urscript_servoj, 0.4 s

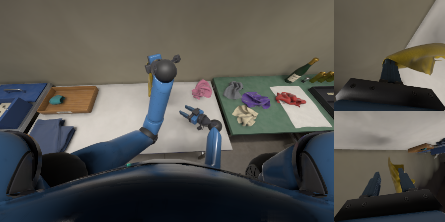R joints 12 -15 115 64 -64 -69, 484 -118 204, 66 69 -31, -72 69 0, 50. L joints -33 32 125 -47 -105 110, 580 77 491, 81 32 -50, -46 -18 -87, 2. Torso joints 752. Base. Head 0 60. Camera 97 0 861, 50 0 -87, 0 -100 0
servoj([0.2121, -0.2578, 1.9993, 1.1247, -1.1169, -1.2073]) # right
rq_move(119) # right
servoj([-0.5802, 0.5532, 2.1760, -0.8223, -1.8313, 1.9181]) # left
rq_move(250) # left
set_torso([0.752])
set_base([0.000, 0.000, 0.0000])
set_head([0.0008, 1.0480])

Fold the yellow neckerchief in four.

servoj([-0.5805, 0.5534, 2.1758, -0.8226, -1.8314, 1.9191]) # left
rq_move(254) # left
set_base([0.000, 0.000, 0.0001])
